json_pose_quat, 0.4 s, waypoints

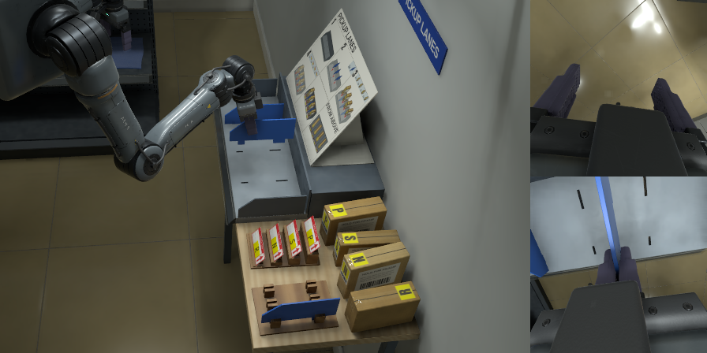R 505 -327 179, 17 -15 -97, -65 -76 0, 8. L 537 315 154, 0 0 -100, 0 -100 0, 94. Base. Camera -573 -1225 1397, 56 43 -71, 66 -75 7
{"right": {"position": [0.505, -0.327, 0.179], "rotation": [0.041, 0.933, -0.342, 0.106], "gripper": 0.008}, "left": {"position": [0.537, 0.315, 0.154], "rotation": [0.000, -1.000, 0.000, 0.000], "gripper": 0.094}, "base": [0.000, 0.000, 0.000]}

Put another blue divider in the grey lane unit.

{"right": {"position": [0.550, -0.277, 0.134], "rotation": [0.039, 0.933, -0.341, 0.108], "gripper": 0.000}}
